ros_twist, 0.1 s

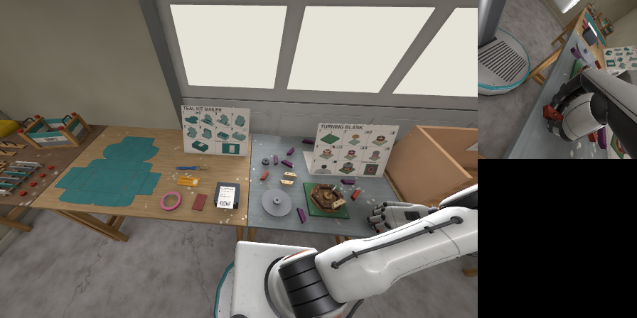R 334 -466 25, 21 -4 -98, 5 100 -3, 20, tips 21 46 177, 34 86 178, 9 87 178, -14 57 94, -30 56 84. Base. Camera 18 161 799, 65 6 -76, 9 -100 0

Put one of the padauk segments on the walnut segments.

twist: {linear: {x: 0.000, y: 0.000, z: 0.000}, angular: {x: 0.00, y: 0.00, z: 0.00}}
gripper: {position: 0.003}
thumb: {thumb_x: 0.000, thumb_y: 0.043, thumb_z: -0.013}
index: {index_x: -0.002, index_y: -0.023, index_z: -0.011}
middle: {middle_x: -0.010, middle_y: -0.020, middle_z: -0.005}
ring: {ring_x: 0.000, ring_y: 0.000, ring_z: 0.000}
little: {little_x: -0.001, little_y: 0.010, little_z: -0.002}
cmd_vel: {linear: {x: 0.000, y: 0.000}, angular: {z: 0.00}}
